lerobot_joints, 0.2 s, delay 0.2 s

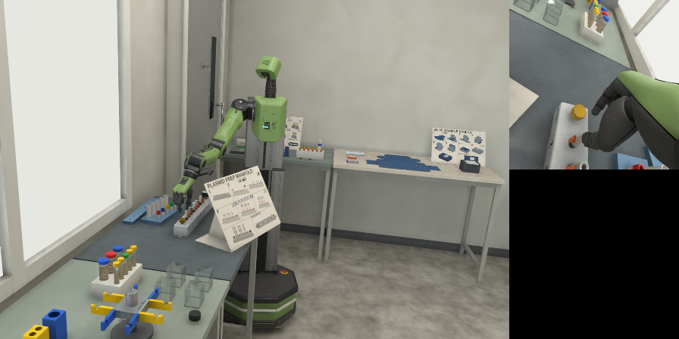R joints 52 21 41 -60 22, 704 -422 110, 0 0 -100, 82 -57 0, 18, tips 14 26 124, 15 72 126, 7 44 74, -10 40 66. Torso joints 784. Base. Camera 2620 -274 803, -96 8 -25, 7 100 6
{"j1.pos": 52.5, "j2.pos": 21.1, "j3.pos": 40.9, "j4.pos": -60.5, "j5.pos": 21.8, "grip.pos": 18, "thumb_x.pos": 14.4, "thumb_y.pos": 25.5, "thumb_z.pos": 124.0, "index_x.pos": 15.2, "index_y.pos": 72.3, "index_z.pos": 125.6, "middle_x.pos": 6.6, "middle_y.pos": 43.7, "middle_z.pos": 73.8, "ring_x.pos": -10.0, "ring_y.pos": 40.4, "ring_z.pos": 66.1, "t1.pos": 784.1, "forward.pos": 0.0, "left.pos": 0.0, "turn_left.pos": 0.0}

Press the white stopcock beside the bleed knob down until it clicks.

{"j1.pos": 45.8, "j2.pos": 23.4, "j3.pos": 55.6, "j4.pos": -70.2, "j5.pos": 27.2, "grip.pos": 29, "thumb_x.pos": 15.1, "thumb_y.pos": 17.9, "thumb_z.pos": 125.1, "index_x.pos": 15.1, "index_y.pos": 73.2, "index_z.pos": 125.5, "middle_x.pos": 6.5, "middle_y.pos": 43.9, "middle_z.pos": 73.4, "ring_x.pos": -10.0, "ring_y.pos": 40.4, "ring_z.pos": 66.2, "t1.pos": 784.3, "forward.pos": -0.1, "left.pos": 0.0, "turn_left.pos": 0.0}
